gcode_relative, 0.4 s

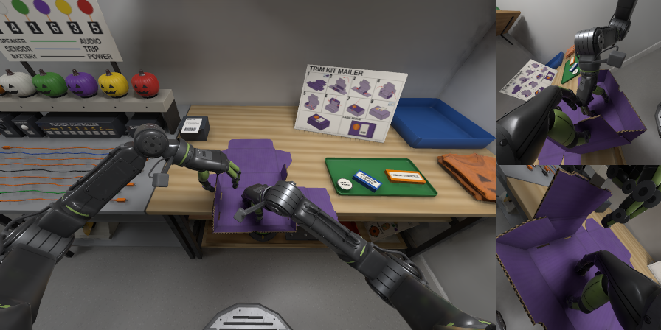R 426 -15 17, -2 2 -100, 89 46 -1, 50, tips 15 14 124, 24 80 125, 6 78 125, -10 40 66, -22 39 60. L 433 74 143, 3 -18 -98, -20 96 -18, 50, tips 15 -14 124, 24 -79 126, 6 -79 125, -10 -40 66, -21 -39 59. Base. Head 0 46. Camera 100 0 574, 69 0 -72, 1 -100 0

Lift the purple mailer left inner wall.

T1 G91 G1 X0.0 Y0.0 Z0.0 A0.0 B0.0 C0.0 S56.9
T1 M100 (middle) 0.1 1.1 -0.1
T2 G91 G1 X2.5 Y33.9 Z11.3 A-5.0 B-0.9 C-0.2 S47.4
T2 M100 (thumb) -0.9 -1.3 0.1
